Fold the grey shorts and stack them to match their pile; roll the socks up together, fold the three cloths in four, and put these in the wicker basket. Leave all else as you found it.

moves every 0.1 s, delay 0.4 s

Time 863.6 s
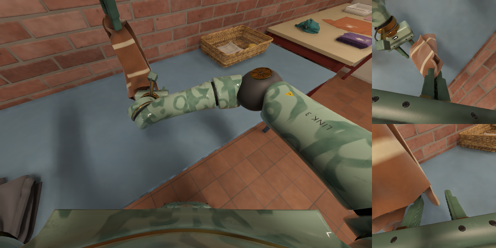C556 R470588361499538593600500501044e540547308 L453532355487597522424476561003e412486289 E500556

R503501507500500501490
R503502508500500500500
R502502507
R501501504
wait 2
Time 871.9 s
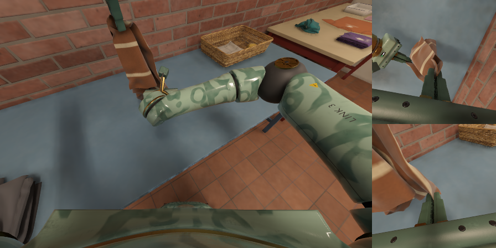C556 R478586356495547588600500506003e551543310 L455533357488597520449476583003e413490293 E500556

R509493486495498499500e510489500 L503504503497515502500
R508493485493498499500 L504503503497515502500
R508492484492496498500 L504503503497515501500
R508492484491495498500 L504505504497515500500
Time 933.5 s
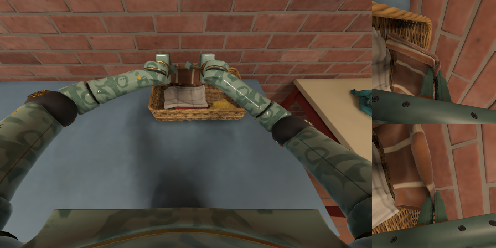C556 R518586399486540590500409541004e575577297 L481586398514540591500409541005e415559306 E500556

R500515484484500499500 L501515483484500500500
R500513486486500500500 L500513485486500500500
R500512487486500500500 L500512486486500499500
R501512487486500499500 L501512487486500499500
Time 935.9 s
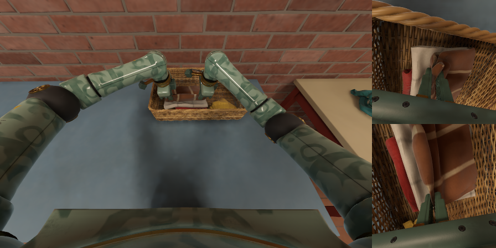C556 R518610370486595527500473596014e569575299 L481610370514595527500473596015e418556307 E500556

R500499499500500500514 L500500500500500500516
hold
L500499499
hold
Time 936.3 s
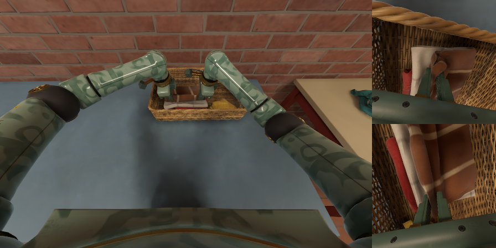C556 R518610370486595527500473596014e569575299 L481610369514595527500473596012e418556307 E500556

R500499500500500500514 L500499499500500500514
hold
R500499500500500500514 L500499499500500500514
R500499499
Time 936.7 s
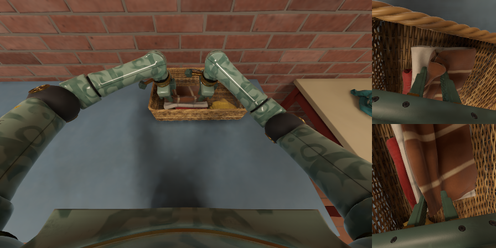C556 R518610370486595527500473596028e569575299 L481610369514595527500473596028e418556307 E500556

R500498499 L500498500
hold
hold
hold
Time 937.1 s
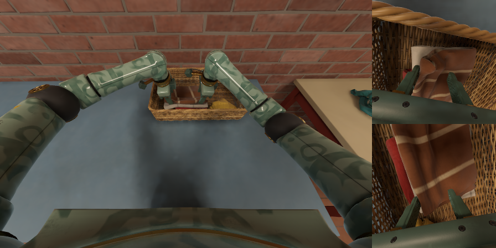C556 R518610370486595527500473596056e569575299 L481610369514595527500473596056e418556307 E500556

R500488498500500500506 L500488497500500500506e496491502
R500476496501500500508 L500476495500500500508e494484503
R501471494 L499471495
R502474494 L499474494
R502477494 L498477494
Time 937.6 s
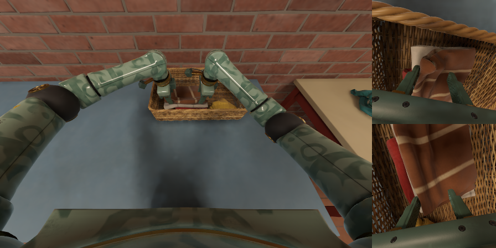C556 R518610370486595527500473596056e569575299 L481610370514595527500473596056e418556307 E500556

R503478493499500500503 L497477494500500500503
R505478492 L496478492
R506478492 L495478491
R507479490 L493478490
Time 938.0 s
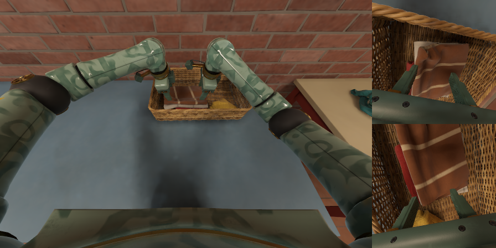C556 R519599368486595528500472596064e571571301 L481599367514595527500473596064e416549308 E500556

R509479489 L491479489
R512480488 L489480488
R514480487500499499503 L487480486500500500503
R514481486 L486480485
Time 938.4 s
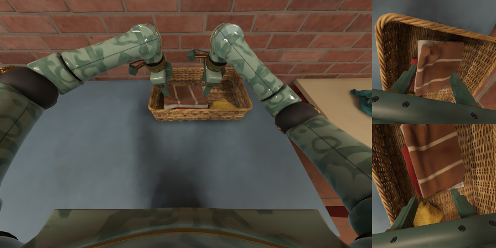C556 R520589365486595527500472596067e574567302 L479590364514595527500472596067e412544308 E500556

R516480486500500500500 L484481485
R518481484 L483481484
R518483484 L483483484
R511490490 L489489489
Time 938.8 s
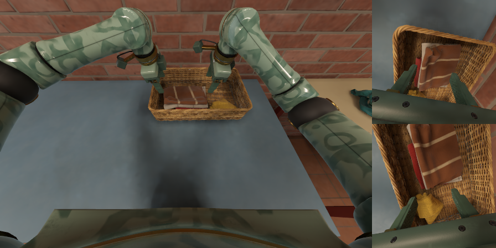C556 R525581360486595528499472596070e581562302 L475581359514595528500472596067e406539306 E500556

hold
R500500500
hold
hold
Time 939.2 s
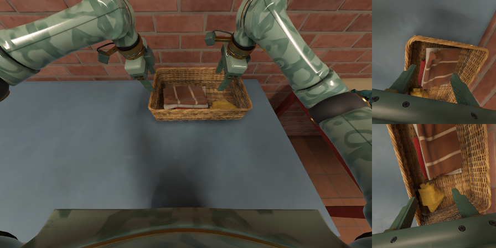C556 R533572353486595528500472596070e592556300 L467572352514595528499472596070e397534301 E500556

hold
L505507510500502502490
L511515521499505503480
L513519524499506504500
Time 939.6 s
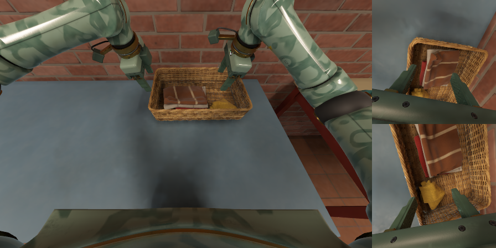C556 R533572352486595528500472596070e592556300 L466572352514595527500473596070e397534301 E500556

L513518523500506504490
L512518521500506504500
L511519520500505504490
L510520519500505504500
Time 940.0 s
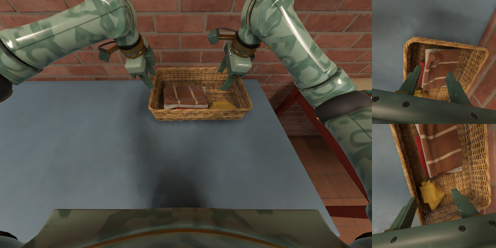C556 R533572352486595528500472596070e592556300 L469575356513596526504473596050e401535304 E500556

L510520517500506503490
L510519515500506503500
L509520514500506504494
L509520513499506504500
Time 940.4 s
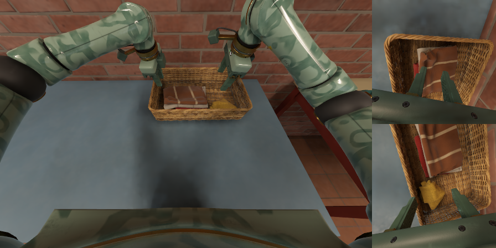C556 R533572352486595528500472596070e592556300 L474583366509597524513475596030e412540308 E500556

L509521512497506503495
L508521511497505503500
L508521510497505503492
L506522506497506503500
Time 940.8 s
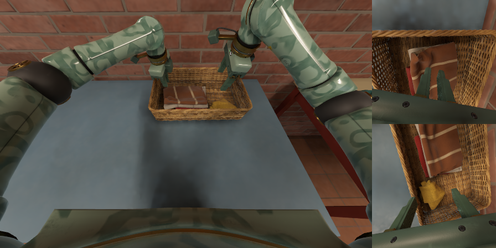C556 R533572352486595528500472596070e592556300 L478592373505597522523477595014e422544311 E500556

L504523503497506503500
L500522497
L498521491
L497512493
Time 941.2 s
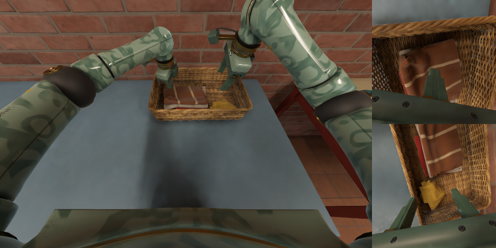C556 R533572352486595528500472596070e592556300 L482601378502599517532483593000e435547312 E500556

L499504497500500500500
hold
hold
hold
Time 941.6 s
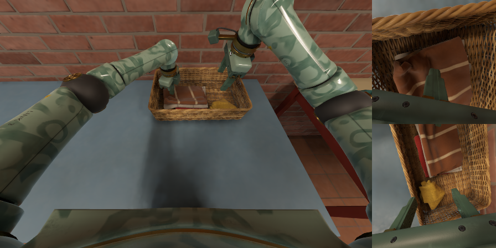C556 R533572352486595527500472596070e592556300 L482612376500599514537487592000e438553311 E500556

hold
hold
L500499500
hold
hold
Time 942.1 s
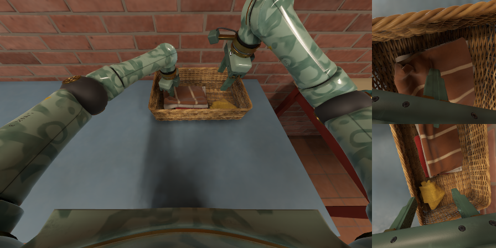C556 R533572352486595527500472596070e592556300 L482612376500599514537487592000e438553311 E500556

hold
L498499496
L497499492
L496500490
L497500489
L497500489
L497500490
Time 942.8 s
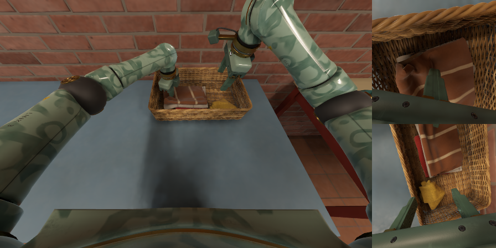C556 R533572352486595527500472596070e592556300 L481612375500599514537487592000e435553311 E500556

L496500489
L496500489
L496500488498500500500
L495500488496500500500
